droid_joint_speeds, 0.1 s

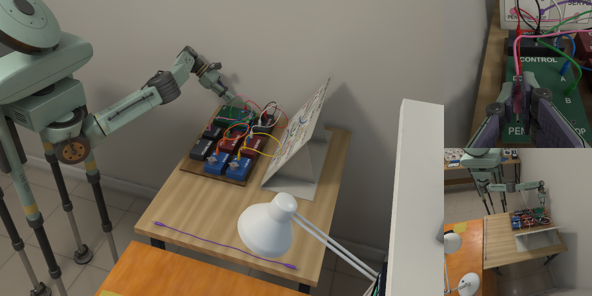R joints -61 107 -112 64 -114 97 109, 414 683 105, 78 15 -61, 20 -98 2, 8. Torso joints 580. Base. Camera 1243 -664 1059, -43 66 -61, 84 54 0

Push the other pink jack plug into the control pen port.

[0.00, -0.02, -0.01, 0.00, -0.01, -0.01, 0.01, 1.00, -0.001, 0.000, 0.000, 0.00]
